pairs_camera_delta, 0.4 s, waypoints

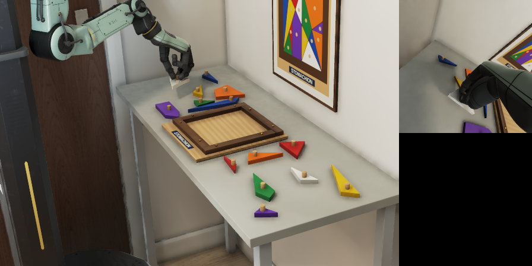R -75 -192 2168, 5 90 44, 98 -13 16, 2, tips 20 46 148, 30 65 150, 8 69 150, -13 50 70. Base. Camera 834, -6 -90 -43

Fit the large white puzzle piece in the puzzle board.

position x=+75 y=+19 z=-51 rotation rx=+0.0 ry=-1.9 rz=-1.8 grip=-2 thumb thumb_x=+0 thumb_y=+6 thumb_z=-2 index index_x=+0 index_y=-3 index_z=-1 middle middle_x=+0 middle_y=-3 middle_z=-2 ring ring_x=+0 ring_y=+1 ring_z=-2 | base forward=+0 left=+0 turn_left=+0.0
